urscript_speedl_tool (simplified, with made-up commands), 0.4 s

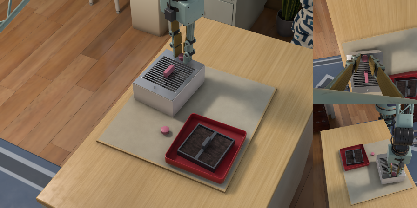R 38 1082 1258, 0 100 0, 68 0 -74, 35. Camera 2001, -3 73 69, 100 5 0

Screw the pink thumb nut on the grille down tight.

speedl(in_tool([0.000, 0.000, 0.001, 0.00, 0.00, -1.56]), a=5)
rq_move(204)
